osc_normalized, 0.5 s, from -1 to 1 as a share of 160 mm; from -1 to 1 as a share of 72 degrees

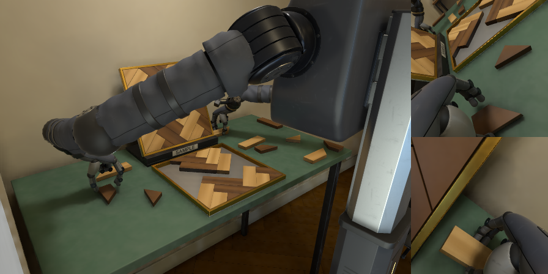R 650 -273 819, 0 0 -100, 99 -11 0, 40, tips 15 19 124, 24 74 126, 6 75 125, -10 40 65, -21 39 59. L 536 338 838, 0 0 -100, 8 100 0, 51, tips 15 -14 125, 24 -80 125, 7 -80 125, -10 -40 66, -22 -39 59. Base. Camera -254 657 1339, 67 -63 -39, -68 -73 1

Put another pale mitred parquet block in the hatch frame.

[-0.005, 0.001, 0.108, 0.000, 0.000, 0.000, 0.49, -0.001, 0.033, -0.002, -0.003, -0.027, -0.006, -0.005, -0.031, -0.007, 0.001, -0.001, -0.028, 0.002, 0.000, -0.017, 0.000, 0.000, 0.000, 0.000, 0.000, 0.000, -0.06, 0.000, 0.000, 0.000, 0.000, 0.000, 0.000, 0.000, 0.000, 0.000, 0.000, 0.000, 0.000, 0.000, 0.000, 0.000, 0.000, 0.000, 0.000]
